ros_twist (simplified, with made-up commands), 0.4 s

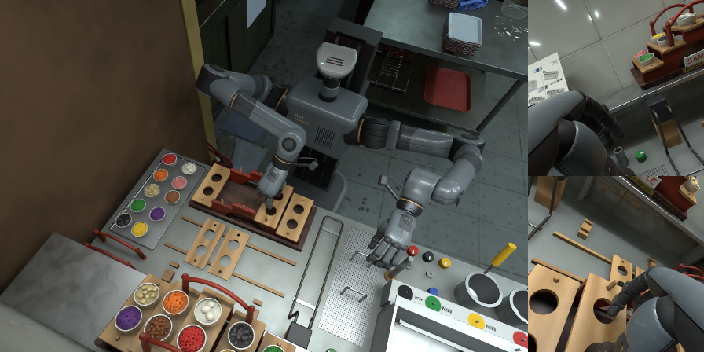R 487 9 908, -3 2 -100, 98 -18 -3, 18, tips 17 23 123, 26 70 125, 6 44 74, -13 40 66. L 552 346 1021, 44 -19 -88, -89 -21 -41, 36, tips 17 -20 124, 26 -73 125, 6 -73 125, -15 -73 121. Base. Camera 980 220 1869, -49 -25 -84, -49 87 3

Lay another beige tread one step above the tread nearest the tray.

right_twist: {linear: {x: 0.117, y: -0.083, z: 0.122}, angular: {x: -0.01, y: 0.02, z: 0.00}}
right_gripper: {position: 0.018}
right_thumb: {thumb_x: 0.000, thumb_y: 0.000, thumb_z: 0.000}
right_index: {index_x: 0.000, index_y: 0.000, index_z: 0.000}
right_middle: {middle_x: 0.000, middle_y: 0.000, middle_z: 0.000}
right_ring: {ring_x: 0.000, ring_y: 0.000, ring_z: 0.000}
left_twist: {linear: {x: 0.000, y: 0.000, z: 0.000}, angular: {x: 0.00, y: 0.00, z: 0.00}}
left_gripper: {position: 0.036}
left_thumb: {thumb_x: 0.000, thumb_y: 0.000, thumb_z: 0.000}
left_index: {index_x: 0.000, index_y: 0.000, index_z: 0.000}
left_middle: {middle_x: 0.000, middle_y: 0.000, middle_z: 0.000}
left_ring: {ring_x: 0.000, ring_y: 0.000, ring_z: 0.000}
cmd_vel: {linear: {x: 0.000, y: 0.000}, angular: {z: 0.000}}
